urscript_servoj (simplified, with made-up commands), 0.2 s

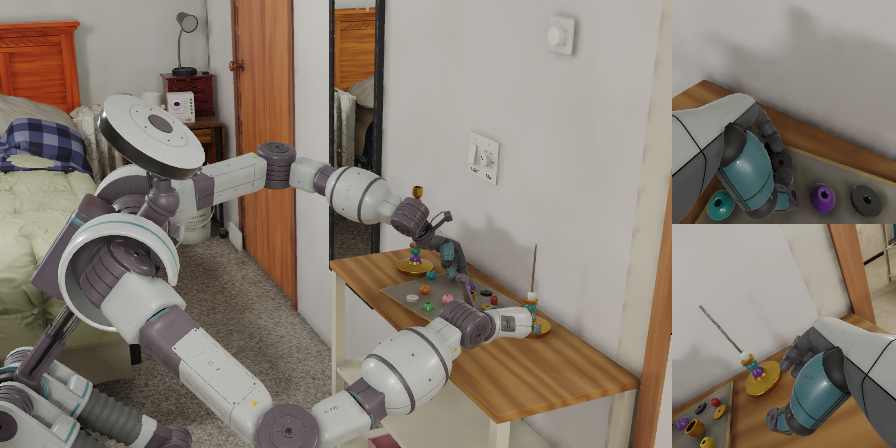R joints 87 38 -41 89 68 -43 61, 940 -106 900, 14 85 -50, 99 -16 -1, 59, tips 22 19 153, 30 98 155, 6 98 154. L joints 129 48 -102 91 52 -67 128, 945 303 831, 39 -33 -86, -47 -87 13, 14, tips 24 -33 133, 26 -81 135, 9 -55 86. Torso joints 288. Base. Camera 370 -1829 1787, 10 93 -34, 99 -10 0
right: servoj([1.5206, 0.6648, -0.7230, 1.5482, 1.1904, -0.7547, 1.0612])
right: rq_move(129)
right: set_thumb([0.022, 0.019, 0.153])
right: set_index([0.030, 0.098, 0.155])
right: set_middle([0.006, 0.098, 0.154])
left: servoj([2.2438, 0.8464, -1.7848, 1.5831, 0.9065, -1.1626, 2.2259])
left: rq_move(225)
left: set_thumb([0.024, -0.033, 0.133])
left: set_index([0.026, -0.081, 0.135])
left: set_middle([0.009, -0.055, 0.086])
set_torso([0.288])
set_base([0.000, 0.000, 0.0000])

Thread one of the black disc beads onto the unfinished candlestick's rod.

right: servoj([1.5210, 0.6642, -0.7232, 1.5470, 1.1909, -0.7548, 1.0605])
right: set_index([0.030, 0.097, 0.155])
right: set_middle([0.006, 0.098, 0.155])
left: servoj([2.2415, 0.8454, -1.7848, 1.5815, 0.9096, -1.1599, 2.2257])
left: rq_move(229)
left: set_thumb([0.024, -0.034, 0.132])
left: set_index([0.026, -0.078, 0.134])
left: set_middle([0.009, -0.055, 0.085])
set_base([0.000, 0.000, -0.0001])
